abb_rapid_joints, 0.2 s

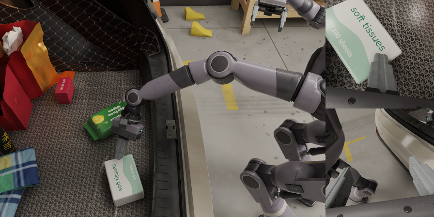R joints 59 30 -39 99 -58 83 -52, 379 -45 321, -37 85 -37, 91 41 6, 94. L joints 89 10 128 45 15 50 87, 490 631 72, -18 63 -75, 95 31 3, 0. Torso joints 201. Camera 23 921 886, 46 -50 -74, -73 -68 0
T_ROB_R: MoveAbsJ [59.3,30.3,-39.1,99.4,-58.1,83.3,-51.7], vmax, fine, tool0;
T_ROB_R: g_MoveTo 94.0;
T_ROB_L: MoveAbsJ [89.0,9.6,127.6,44.8,15.2,50.0,87.4], vmax, fine, tool0;
T_ROB_L: g_MoveTo 0.0;
Set_torso [201.2];

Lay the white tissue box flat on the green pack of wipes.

T_ROB_R: MoveAbsJ [59.6,30.0,-39.3,98.9,-58.2,83.4,-51.6], vmax, fine, tool0;
T_ROB_L: MoveAbsJ [87.0,10.1,127.9,41.3,15.0,51.0,86.8], vmax, fine, tool0;
Set_torso [200.3];
